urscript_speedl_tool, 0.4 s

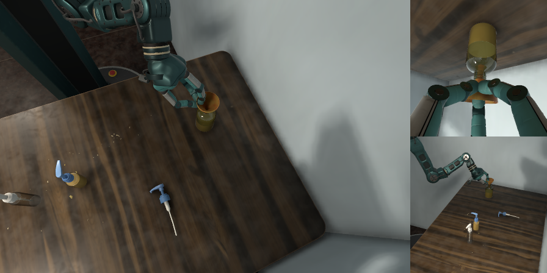R 16 545 302, 64 73 -25, 61 -28 74, 0, tips 0 -8 152, 6 4 151, -8 5 152. Camera 685, 7 94 34, 100 -7 0

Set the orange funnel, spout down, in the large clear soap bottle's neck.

speedl(in_tool([0.002, -0.001, -0.007, 0.00, 0.00, 0.00]), a=5)
rq_move(246)
set_thumb([0.000, -0.014, 0.004])
set_index([0.017, 0.009, 0.009])
set_middle([-0.015, 0.009, 0.006])
